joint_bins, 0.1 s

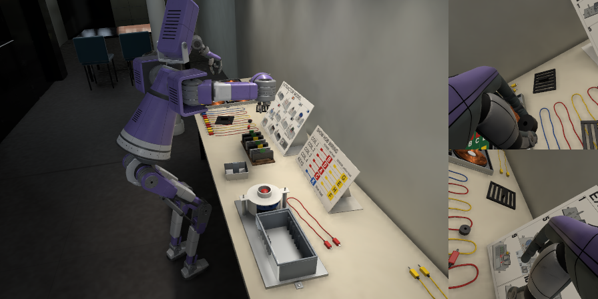R joints 115 36 -99 96 59 -52 47, 590 -61 154, 0 0 -100, 91 42 0, 25, tips 15 19 124, 15 74 125, 7 44 74, -10 40 66. L joints 114 72 -71 101 83 -69 14, 549 330 305, 0 0 -100, -96 27 0, 12, tips 16 -27 124, 16 -63 126, 7 -45 63, -10 -42 56. Torso joints 403. Base. Camera -581 -1351 883, 49 72 -49, 80 -59 -6

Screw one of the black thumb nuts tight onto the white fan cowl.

125 116 126 118 125 132 130 65 128 128 128 128 128 128 128 128 128 128 128 128 136 124 131 128 127 116 135 0 128 128 128 128 128 128 128 128 128 128 128 128 128 128 128 128
